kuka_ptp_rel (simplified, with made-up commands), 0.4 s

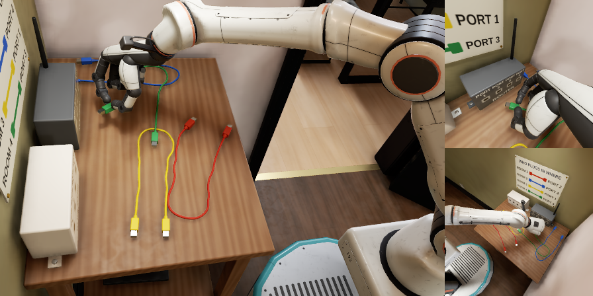R joints 42 37 76 3 38 9, 688 -455 53, 27 29 -92, 49 -86 -13, 0, tips 24 50 155, 30 79 158, 9 64 89, -14 61 79, -31 59 72. Torso joints 374. Base. Camera 673 212 717, -25 -60 -76, -96 21 16

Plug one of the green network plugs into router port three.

PTP_REL {A1 -2.65, A2 -0.90, A3 2.70, A4 -19.38, A5 -7.55, A6 36.07}
GRIP(0.1)
